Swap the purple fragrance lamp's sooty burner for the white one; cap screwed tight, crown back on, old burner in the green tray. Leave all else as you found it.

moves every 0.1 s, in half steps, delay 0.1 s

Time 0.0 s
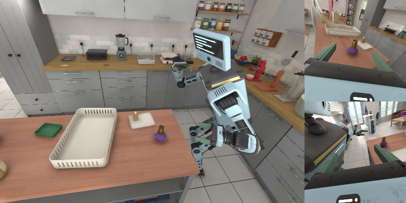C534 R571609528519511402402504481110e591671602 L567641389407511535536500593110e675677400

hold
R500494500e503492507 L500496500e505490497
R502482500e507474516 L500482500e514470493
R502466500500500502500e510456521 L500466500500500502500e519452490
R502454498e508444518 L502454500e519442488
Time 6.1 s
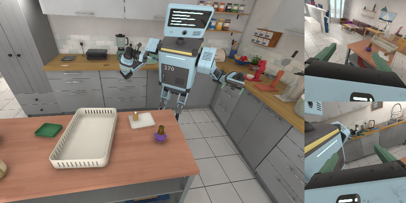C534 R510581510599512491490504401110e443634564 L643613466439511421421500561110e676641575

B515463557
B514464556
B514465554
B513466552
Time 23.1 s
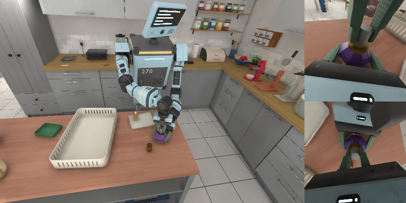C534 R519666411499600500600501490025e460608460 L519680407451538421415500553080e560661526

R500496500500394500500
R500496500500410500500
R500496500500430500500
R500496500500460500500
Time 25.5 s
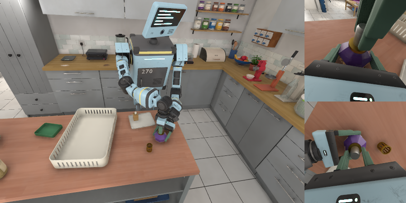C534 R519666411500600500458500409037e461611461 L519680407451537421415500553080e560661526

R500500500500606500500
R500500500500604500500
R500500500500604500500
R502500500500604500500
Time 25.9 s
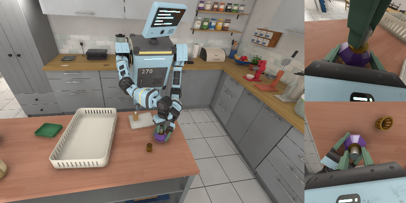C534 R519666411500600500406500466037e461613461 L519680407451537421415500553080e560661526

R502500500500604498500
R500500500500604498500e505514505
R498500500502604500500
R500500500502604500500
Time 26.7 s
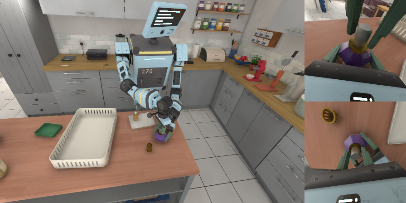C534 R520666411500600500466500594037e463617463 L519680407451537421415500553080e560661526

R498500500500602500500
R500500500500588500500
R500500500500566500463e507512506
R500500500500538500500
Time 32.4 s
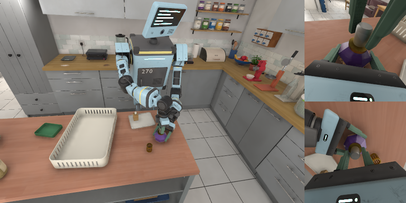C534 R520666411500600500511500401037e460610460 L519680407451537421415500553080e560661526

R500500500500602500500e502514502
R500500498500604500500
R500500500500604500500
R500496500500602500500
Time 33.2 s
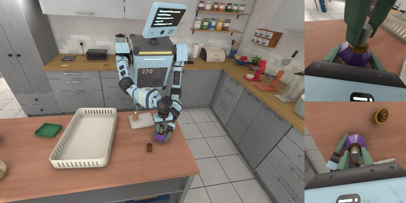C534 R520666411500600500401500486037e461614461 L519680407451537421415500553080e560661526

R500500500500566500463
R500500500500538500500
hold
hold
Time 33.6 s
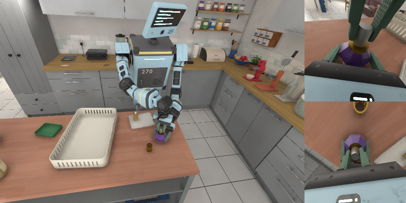C534 R519665411500600500406500534025e462614462 L519680407451537421415500553080e560661526

hold
hold
R500500500500468500500
R500500500500434500500
R500500500500410500500e500498500
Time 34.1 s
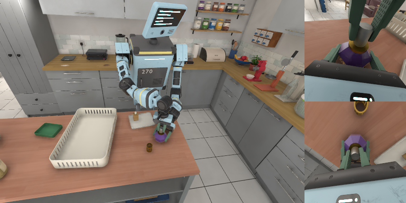C534 R519665411500600500403500526025e462614462 L519680407451537421415500553080e560661526

R500500500500398500500
R500500500500392500500
R498500500500390500500
R498500500500390500500
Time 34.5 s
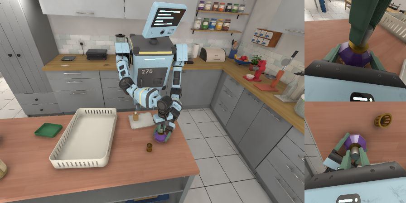C534 R520665411500600500411500455025e461613461 L519680407451537421415500553080e560661526

R498500500500390502500
R498500500498390502500
R498500500498390500500
R498500500500392500500
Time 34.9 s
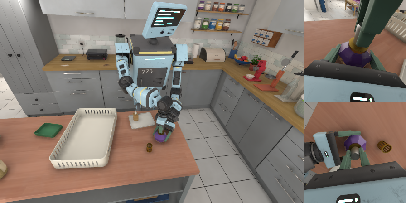C534 R520665411500600500473500404025e461611460 L519680407451537421415500553080e560661526

R498500500500392502500
R498500500500390502500
R498500500500390500500
R498500498500390500500
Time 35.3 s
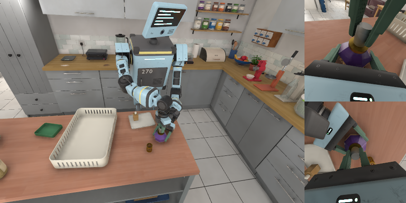C534 R520665411500600500552500414025e460609460 L519680407451537421415500553080e560661526

R498500498498390500500e500500500
R500498498498390502500
R500498500498390502500
R500496500500390500500
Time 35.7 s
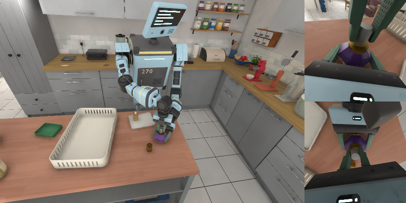C534 R519665411500600500598500480025e460608460 L519680407451538421415500553080e560661526

R500496500500394500500
R500496498500408500500
R500498500500430500500
R500500500498460500500
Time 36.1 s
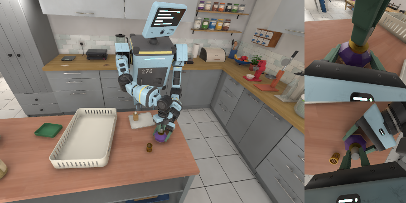C534 R519665411500600501584500554025e460606459 L519680407451537421415500553080e560661526

hold
R500500500500498500500
hold
hold
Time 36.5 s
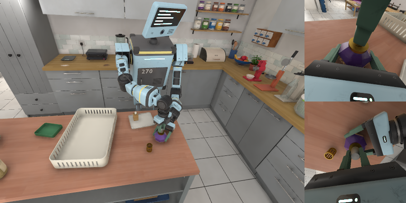C534 R519665411500600500573500568025e459606459 L519680407451537421415500553080e560661526

R502476500
R500452500
R491450502500504500500
R483466504500514500500
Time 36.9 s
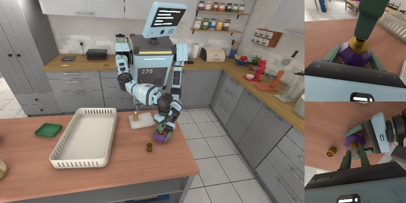C534 R519659411500600500574500568025e459603458 L519680407451537421415500553080e560661526

R469490503500542500500
R456512505502570500500
R449530507502588500500e445534498
R451534508500598500500e446538503
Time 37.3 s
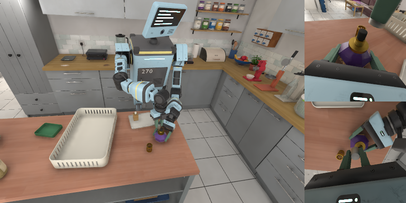C534 R513657412500600500590500543025e451603457 L519680407451537421415500553080e560661526

R453538508500602500500
R454536506500602500500
R455542509500602498500
R458540507500602498500
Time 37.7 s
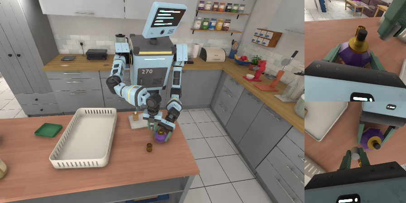C534 R503665413499600500595501470025e440611458 L519680407451537421415500553080e560661526

R460542506502598500500
R464544504502590500500
R471548504500562500500
R481546504500534500500
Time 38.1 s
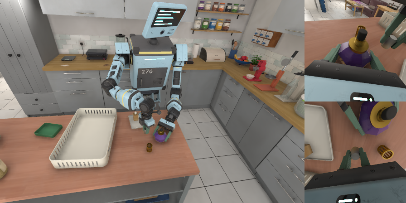C534 R494674414500600501551501414025e432618460 L519680407451537421415500553080e560661526

R491536502
R498526500
R500516500498500500500
R500508500
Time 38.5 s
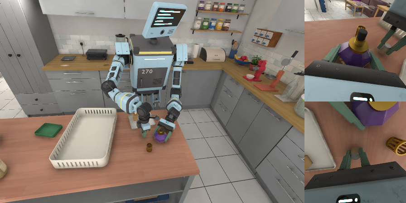C534 R491682415500600500538501407025e431621462 L519680407451537421415500553080e560661526

R500502500
hold
hold
R500502500500500500515
hold
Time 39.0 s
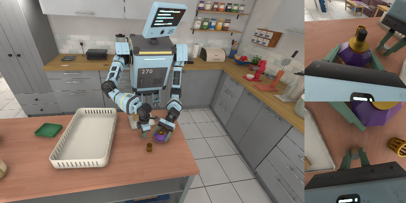C534 R491683415500600500538500407025e430622462 L519680407451537421415500553080e560661526

hold
hold
R500486500
R500464500
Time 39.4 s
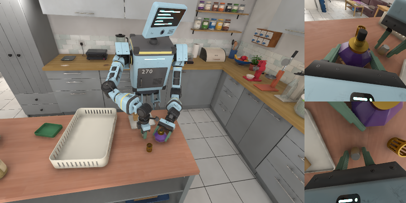C534 R491683415500600500538500407040e430622462 L519680407451537421415500553080e560661526

R502446498498504500504
R508442500495508497500
R517444496486522489500
R531452490474540478500
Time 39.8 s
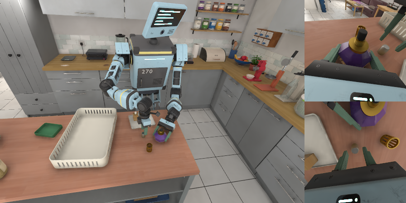C534 R493672415502600496533496406044e429618461 L519680407451537421415500553080e560661526

R541460489468554466500e470522514
R550464488469558454500
R554464487475556445500
R556464490483554439500
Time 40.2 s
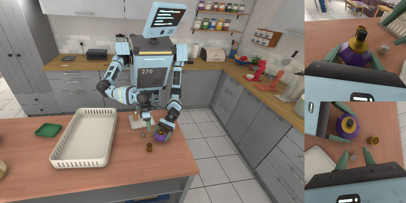C534 R502663412522593470490471405044e422622463 L519680407451537421415500553080e560661526

R555468492490548432500
R557470492500542426500
R553476493504534433500
R548488494507524448500
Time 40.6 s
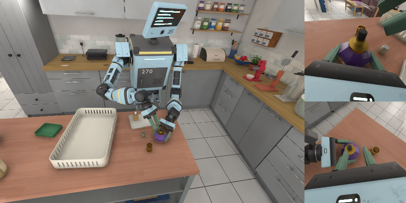C534 R514656410551572453446485417044e419632470 L519680407451537421415500553080e560661526

R535506498505512466500
R517528498501504484500
R504536499
R500530500500500500500
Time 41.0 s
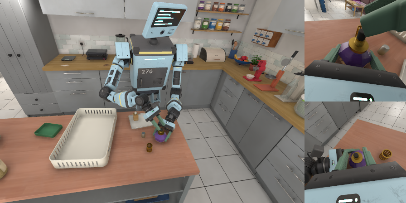C534 R520659410561562451437500422044e421640474 L519680407451537421415500553080e560661526

R500520500
R500510500
R500504500
hold
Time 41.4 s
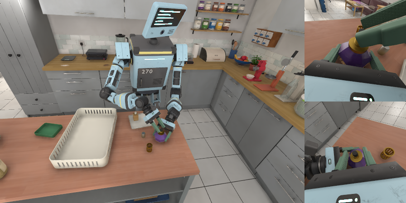C534 R520663410561562451437500422044e421642476 L519680407451537421415500553080e560661526

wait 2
R500502502500500500467
hold
R500500502
hold
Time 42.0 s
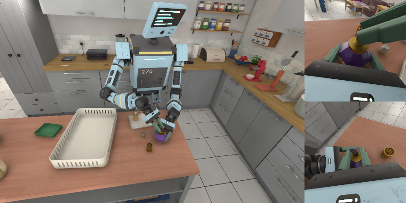C534 R520663410561562451437500422021e421642476 L519680407451537421415500553080e560661526

hold
hold
R500500500500500500496
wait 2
R500476500
R500450500
R500430500
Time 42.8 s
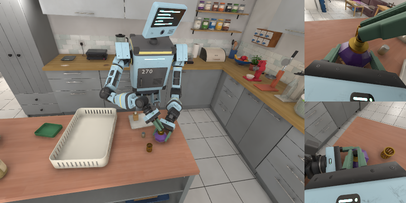C534 R520661410561562451437500422014e421641476 L519680407451537421415500553080e560661526

R496426501
R477434503502502498500
R452450504505506497500
R421464507511514494500
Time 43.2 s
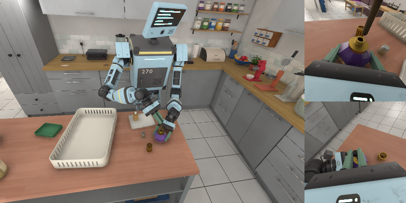C534 R518646410561562450437500423014e420636472 L519680407451537421415500553080e560661526

R396474508519526488500
R383484509527540481500
R381490509534550477500
R381494509539556474500e429494544
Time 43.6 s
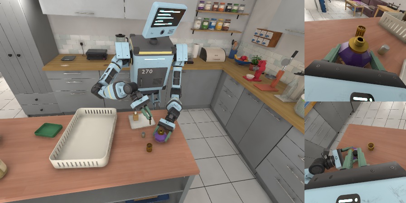C534 R498640412557563447424516437014e405634477 L519680407451537421415500553080e560661526

R379498508539562472500e430490548
R379500508537564469500
R379502508536564467500
R379506508534564466500
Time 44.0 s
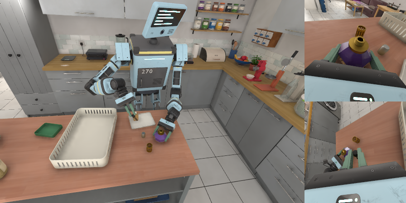C534 R471639413546568443412546484014e390633488 L519680407451537421415500553080e560661526

R377506508532566468500
R379506508530566466500
R381506509528566465500
R379508508526568465500
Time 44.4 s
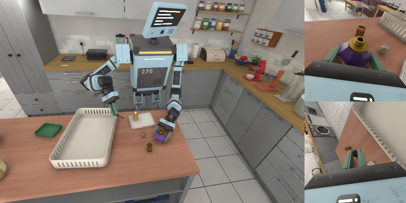C534 R445640415535572440433564537014e377630501 L519680407451537421415500553080e560661526

R379510508526568465500
R379512510524568464500
R379512510522570464500
R379514508520572463500
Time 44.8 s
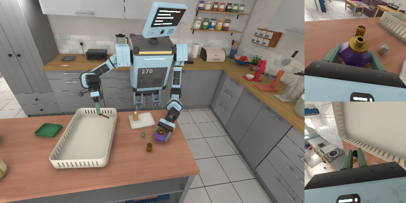C534 R418642417524576439479565573014e371630513 L519680407451537421415500553080e560661526

R379516508518572465500
R379518510518572465500
R377520510516572465500
R379522510514572464500
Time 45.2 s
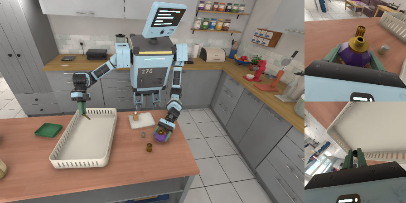C534 R392645420512580441538551577014e372635520 L519680407451537421415500553080e560661526

R381524511512574464500
R381526509510574465500
R383530509510574465500
R383534511507572467500
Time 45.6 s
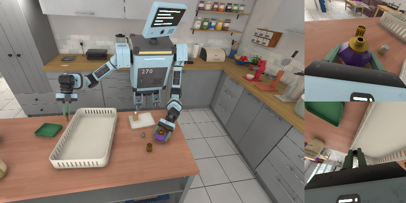C534 R366650422503583444584528547014e375638521 L519680407451537421415500553080e560661526

R385538510506568471500
R390546509505556477500
R398552508502542482500
R423560506500526490500
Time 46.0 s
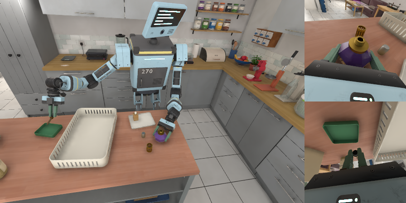C534 R341658424496586450600505501014e375637517 L519680407451537421415500553080e560661526

R452562502501512496500
R480548500
R496530499
R500516500
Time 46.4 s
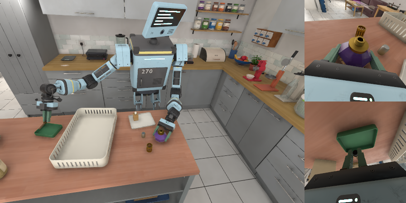C534 R330670425494587451599500489014e375637515 L519680407451537421415500553080e560661526

R500508500
hold
hold
hold
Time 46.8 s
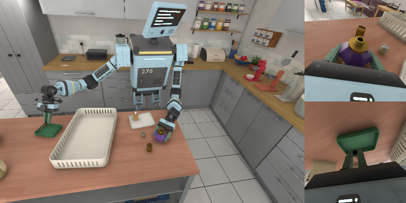C534 R330672425494587451599500489014e376638515 L519680407451537421415500553080e560661526

R509510504500502500500
R517518508
R516518510
R511510506
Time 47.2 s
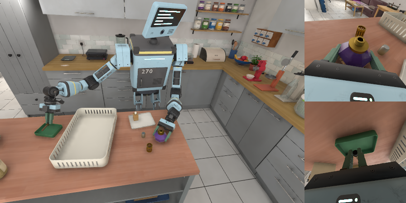C534 R332674426493587451599501488014e377640516 L519680407451537421415500553080e560661526

R507506504
R504504501
hold
hold
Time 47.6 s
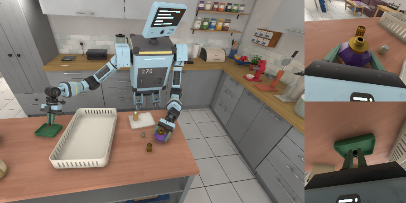C534 R333676427494587451599501488014e378641518 L519680407451537421415500553080e560661526

hold
R500502500
R500506500
R500512500
R500512500
R500510500
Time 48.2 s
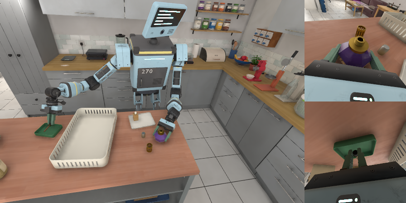C534 R333677427494587451599500488014e378642518 L519680407451537421415500553080e560661526

R500510500
R500512500
R500512500
R500510500
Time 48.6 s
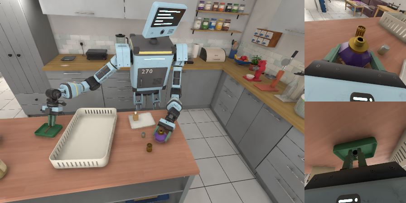C534 R333680427494587451599500488014e378642518 L519680407451537421415500553080e560661526

R500510500
R500512502
R500512502
R500512500
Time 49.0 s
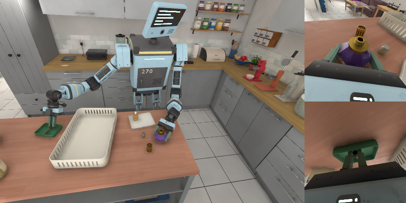C534 R333682427494587451599501488014e379643518 L519680407451537421415500553080e560661526

R500512500
R500512500
R500498500
hold
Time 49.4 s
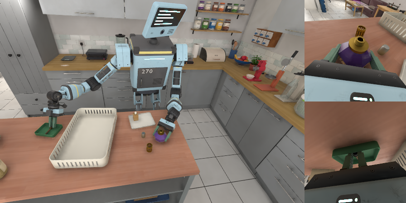C534 R333684427493586450599501488014e379643518 L519680407451537421415500553080e560661526

hold
hold
hold
R500500500
R500500500500500500516
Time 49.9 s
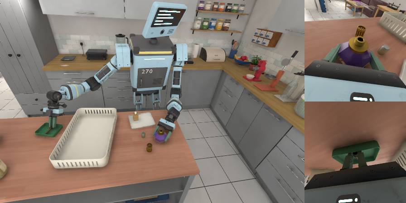C534 R333683427494587451599500488014e379643518 L519680407451537421415500553080e560661526

hold
R500492500
R500470500
R502444500500500500515
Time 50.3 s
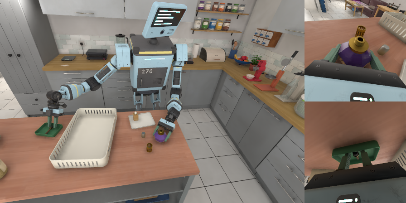C534 R333683427494587451599500488030e379643518 L519680407451537421415500553080e560661526

R510420502500498502500
R525408506501490504500
R559416511503470513500
R587432515504448521500
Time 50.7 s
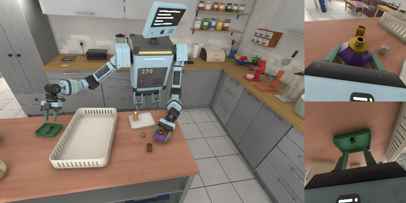C534 R336667427494587451600502491045e376640519 L519680407451537421415500553080e560661526

R604450519506426530500
R610462520504410536500
R615472519504404538500
R615478519502404537500
